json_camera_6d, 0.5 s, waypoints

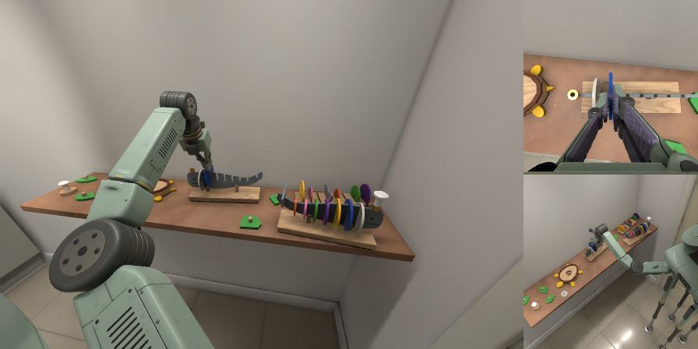R -210 -41 661, 3 58 82, 100 2 -6, 5. Base. Head 30 28. Camera 427, 0 -89 -46
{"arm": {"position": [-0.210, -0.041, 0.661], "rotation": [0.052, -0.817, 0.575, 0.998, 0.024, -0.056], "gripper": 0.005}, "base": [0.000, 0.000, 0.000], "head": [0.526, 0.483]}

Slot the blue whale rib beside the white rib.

{"arm": {"position": [-0.210, -0.017, 0.673], "rotation": [0.053, -0.812, 0.582, 0.998, 0.025, -0.056], "gripper": 0.000}, "base": [0.000, 0.000, 0.000], "head": [0.526, 0.483]}
